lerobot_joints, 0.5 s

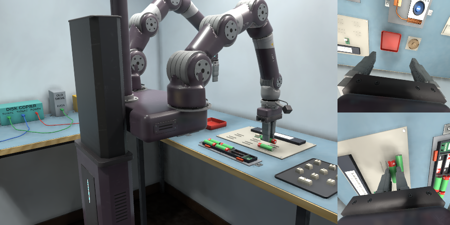R joints -4 48 10 99 -1 22 -87, 472 -161 43, 1 0 -100, -100 -2 -1, 17. L joints 6 28 11 86 0 55 -6, 503 235 236, 0 0 -100, 0 100 0, 94. Torso joints 726. Base. Camera -461 -868 431, 54 81 -24, 83 -56 -3
{"right_j1.pos": -4.0, "right_j2.pos": 48.0, "right_j3.pos": 10.0, "right_j4.pos": 99.2, "right_j5.pos": -0.6, "right_j6.pos": 22.0, "right_j7.pos": -86.8, "right_grip.pos": 18, "left_j1.pos": 6.0, "left_j2.pos": 27.7, "left_j3.pos": 11.0, "left_j4.pos": 85.8, "left_j5.pos": 0.0, "left_j6.pos": 55.5, "left_j7.pos": -6.0, "left_grip.pos": 100, "t1.pos": 725.9, "forward.pos": 0.0, "left.pos": 0.0, "turn_left.pos": 0.0}

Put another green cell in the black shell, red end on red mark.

{"right_j1.pos": -7.6, "right_j2.pos": 33.9, "right_j3.pos": 19.8, "right_j4.pos": 121.1, "right_j5.pos": -2.8, "right_j6.pos": 4.9, "right_j7.pos": -81.0, "right_grip.pos": 13, "left_j1.pos": 6.0, "left_j2.pos": 27.8, "left_j3.pos": 11.0, "left_j4.pos": 85.7, "left_j5.pos": 0.0, "left_j6.pos": 55.5, "left_j7.pos": -6.0, "left_grip.pos": 100, "t1.pos": 725.9, "forward.pos": 0.0, "left.pos": 0.0, "turn_left.pos": 0.0}
